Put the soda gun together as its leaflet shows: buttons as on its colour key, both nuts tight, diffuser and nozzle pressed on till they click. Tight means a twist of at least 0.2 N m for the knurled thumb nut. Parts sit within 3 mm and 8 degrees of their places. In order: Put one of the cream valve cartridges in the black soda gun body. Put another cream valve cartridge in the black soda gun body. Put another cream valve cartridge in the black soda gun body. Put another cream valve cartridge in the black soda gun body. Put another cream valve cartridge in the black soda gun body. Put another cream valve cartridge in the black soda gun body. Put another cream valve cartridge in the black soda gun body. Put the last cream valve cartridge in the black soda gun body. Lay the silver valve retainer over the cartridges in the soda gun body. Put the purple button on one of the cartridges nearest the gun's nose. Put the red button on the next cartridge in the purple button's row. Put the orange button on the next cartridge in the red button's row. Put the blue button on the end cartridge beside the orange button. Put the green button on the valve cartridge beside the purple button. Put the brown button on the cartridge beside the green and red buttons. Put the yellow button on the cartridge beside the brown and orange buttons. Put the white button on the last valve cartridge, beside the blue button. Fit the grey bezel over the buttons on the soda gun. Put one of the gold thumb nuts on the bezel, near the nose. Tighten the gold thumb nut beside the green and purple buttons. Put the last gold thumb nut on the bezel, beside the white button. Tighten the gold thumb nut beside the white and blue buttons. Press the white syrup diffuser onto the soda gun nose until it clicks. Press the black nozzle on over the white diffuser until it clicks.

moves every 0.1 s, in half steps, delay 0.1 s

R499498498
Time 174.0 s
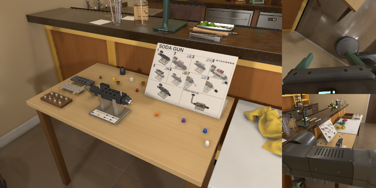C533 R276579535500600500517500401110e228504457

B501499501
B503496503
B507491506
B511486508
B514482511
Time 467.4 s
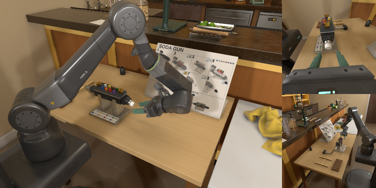C533 R496647437423544546551499586050e491540408

R544510498501502469500
R531498521500502465500
R510484546500502465500
R489472568499502466500
R477462581497502466500
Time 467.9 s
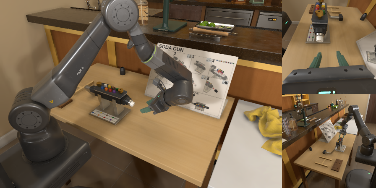C533 R504646442440564548550484585050e486534408

R471458587497500466500
R470456589497500468500
R470458589497500468500
R470458589497498468500
R470458589495498467500
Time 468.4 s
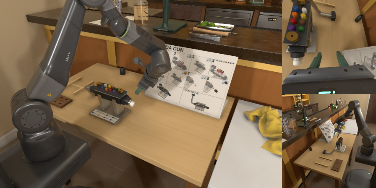C533 R497636467463581545543472586050e463519417

R470462589494500469500
R470466591494498469500
R469468593493498467500
R469472595493498467500
R469474593492496469500
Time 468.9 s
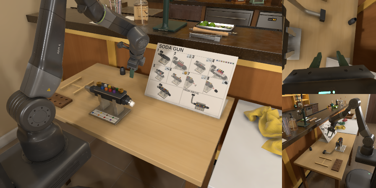C533 R489626493488592538532467589050e443512424

R469478593492496469500
R471482596490498468500
R469486595488498468500
R469490595488496468500
R469492595488496468500
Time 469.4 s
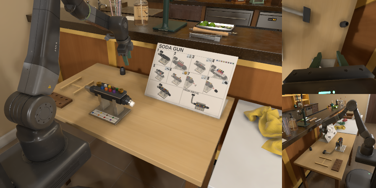C533 R481621519515595529519469593050e431514436

R471496596488498470500
R471500594488498470500
R472504592486496469500
R473514586484496468500
R476528576484498468500
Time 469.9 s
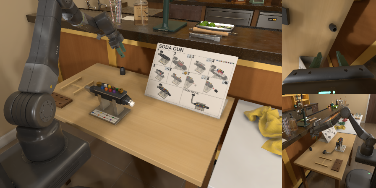C533 R473622546542589517507478597050e422527456

R482544562482498470500
R487558546482498470500
R493568531483498472500
R497570518484498475500
R500560506487498480500
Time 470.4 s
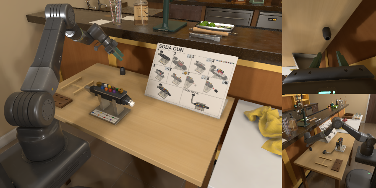C533 R469637560565576503502495600050e415551476

R502544501491500487500
R503526497
hold
R501500496
hold
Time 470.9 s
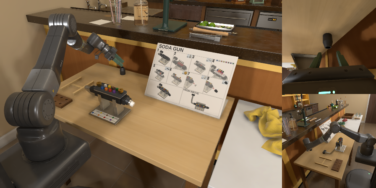C533 R469646561571571499501500600050e413561482

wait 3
R503496497
hold
hold
R501498496
hold
R501500496
R501506498
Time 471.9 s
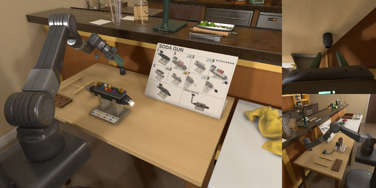C533 R470646560571571499501500600050e414561482

R499514498
R499530496
R501544496
R502552499
R501550498
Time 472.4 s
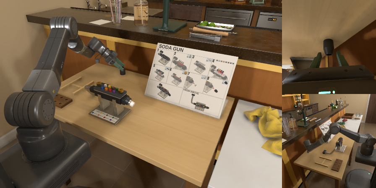C533 R470654560571571499502500600050e414565483

R499532498
R501512498
hold
R501500496
hold
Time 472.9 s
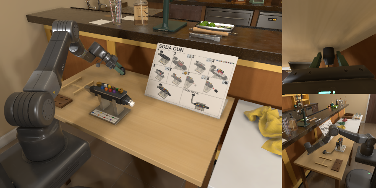C533 R470660560571571499501500600050e414569485

hold
R501498498500500500460
R501498498500500500460
R501498498500500500460
R501498498500500500463
R501494498
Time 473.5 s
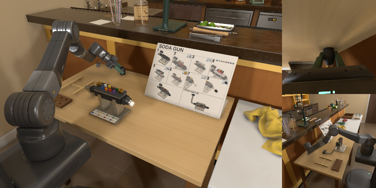C533 R470660560571571499501500600037e414570485

R499478498503500503500
R499456496508500509500
R501434490513500518500
R503422482518500526500
R506422471519502528500
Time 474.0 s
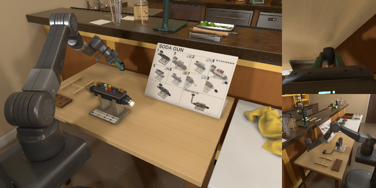C533 R469650559564577505502493600037e415560481

R510430459520502531500
R514444444520502533500
R519456433517502534500
R523472419515504534500
R526484408516504532500
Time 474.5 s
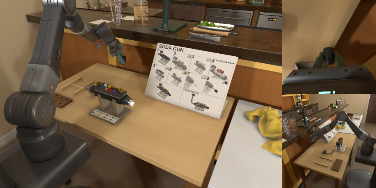C533 R473634545539590519508476597037e422535463

R530492402516504532500
R531496399513504533500
R529502398512504532500
R529504398512504532500
R529506398512502532500
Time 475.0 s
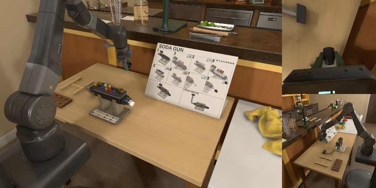C533 R481634518511594531521467592037e432520444

R529508398511502534500
R529510400509504534500
R528512402507502533500
R528514402507502535500
R529516400507502535500
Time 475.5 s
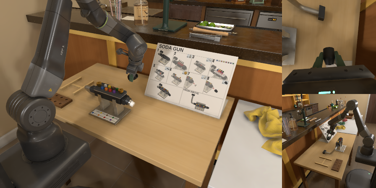C533 R489637491483590541534467588037e446516429

R529518400507502535500
R529522400507502535500
R528524402505500533500
R528526402503500532500
R526526401503500534500
